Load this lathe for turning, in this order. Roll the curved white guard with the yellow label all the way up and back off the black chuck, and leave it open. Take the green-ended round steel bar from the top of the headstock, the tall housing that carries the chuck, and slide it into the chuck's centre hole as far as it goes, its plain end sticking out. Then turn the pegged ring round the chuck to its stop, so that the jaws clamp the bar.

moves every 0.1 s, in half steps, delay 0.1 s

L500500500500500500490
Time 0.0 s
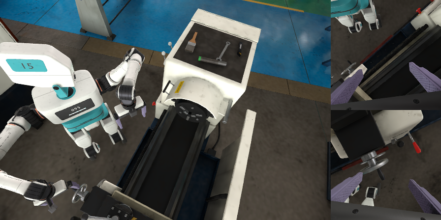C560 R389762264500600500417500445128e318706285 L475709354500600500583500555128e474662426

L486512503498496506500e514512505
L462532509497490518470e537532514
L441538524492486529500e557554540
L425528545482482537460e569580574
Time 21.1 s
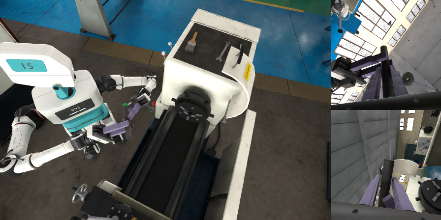C560 R479669330590462521537592509025e349706289 L473671337478454414574435517024e494745457

hold
hold
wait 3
L500498502498500500534
hold
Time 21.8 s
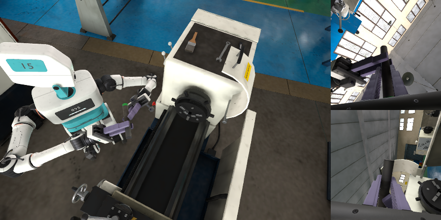C560 R479669330590462520537592509024e349706289 L473671337478454414574435517024e494745457

R500498500
L498496500
hold
hold
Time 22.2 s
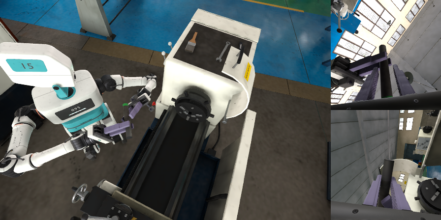C560 R479670331590463521536593508024e349706289 L474670337479453415574435517051e494745457

hold
R498494500
R498494500506498500500 L501506508
R496494504512492501500 L506516526
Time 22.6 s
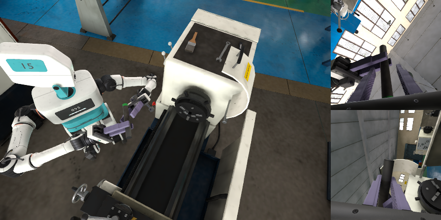C560 R479669331590462521537593509024e349706289 L473671337478453415574435517058e494745456

R497492508522484503500 L508518534
R495490510534476504500 L506514526
R491490513546468505500 L503508516
R489490513555462506500 L503504510
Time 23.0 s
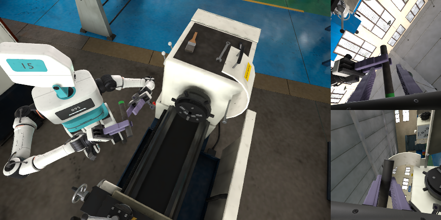C560 R477668333587460528529588538024e352718288 L475674344478453414574435517058e489755458

R489488515559460506500 L500502506
R489482517561458506500
R487480515561458506500 L498500498
R487482515561458506500 L498498496
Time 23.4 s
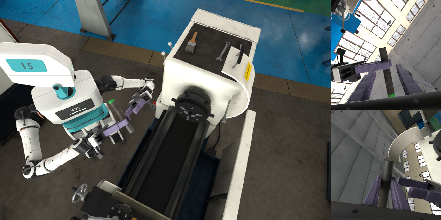C560 R475666335581452534508565575024e357732291 L475675344478453415574435517058e488756458

R487484515561458508500 L497494492
R489486515559458508500 L497492490
R489486513553460507500 L495492486
R491488511544468505500 L495490484
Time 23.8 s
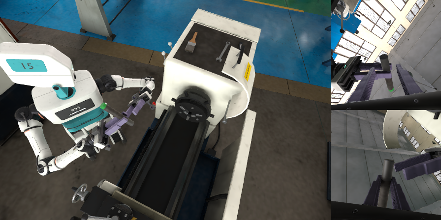C560 R473663338573440534476525594024e364746298 L475673342478453415574435517058e490754458

R492490507534476504500 L495488482
R494492506522484503500 L493486478
R496494504512490501500 L495490482500500502460
R498496502 L497496492500500502460
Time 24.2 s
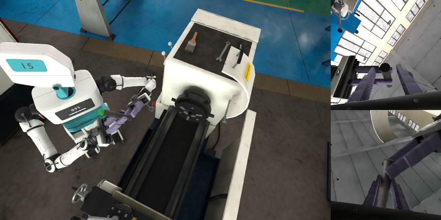C560 R471662339569434531459501591024e368753304 L473671337479453415574435517058e494745457

L498500498500500500460
hold
L500500502500500500460
L500500502500500500470
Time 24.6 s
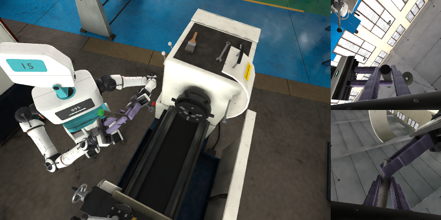C560 R471662339569434531459501591024e368753304 L473671337479453415574435517025e494745457

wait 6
R498498500500500500530
hold
hold
hold
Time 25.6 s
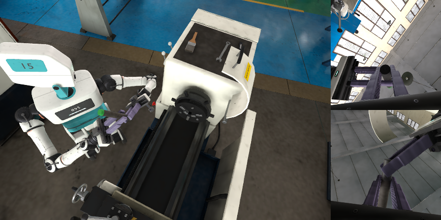C560 R471662339569435531459501591024e368753304 L473671337479453415574435517024e494745457

hold
R502504502 L500492502
R496510498
R484518493
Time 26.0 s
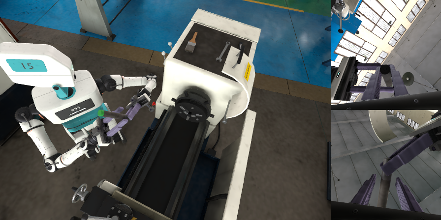C560 R471662339569434531459501591054e368753304 L473671337478454414574435517024e494745457

R469528486
R457538481
R446546478 L506502498494498506500
R440548474 L517510491489494515500
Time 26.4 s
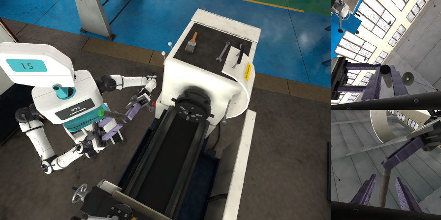C560 R463669336569435531459501591054e361759302 L474671337479453414574435517024e494745457

R436548470 L533522480484490527500
R432550470 L548532475478488536500
R438544474 L558540474477484540500e487566455
R453532479 L565546476479482542500e481566451
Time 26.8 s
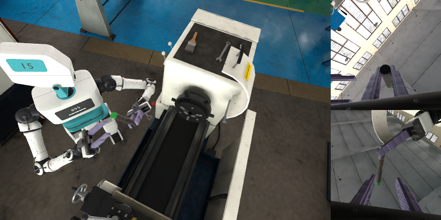C560 R449681329569435531460501591054e344769301 L482678333497439421584456531024e492753453

R469520488 L565552482481482541500e470574446
L565554484481482541500e462580438
L565556484481482541500e453576433
R500498500 L565558484481480541500e445570429
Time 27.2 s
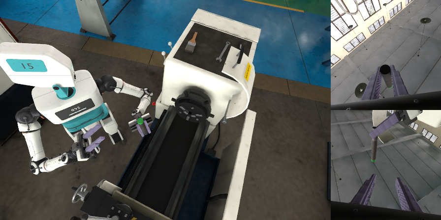C560 R443684327569435531459501591054e336773303 L497690328530431434587491548024e485770440

L563558488479482542500e439562428
L559556490477482540500e439552428
L559554490476482538500
L555550490474484536500
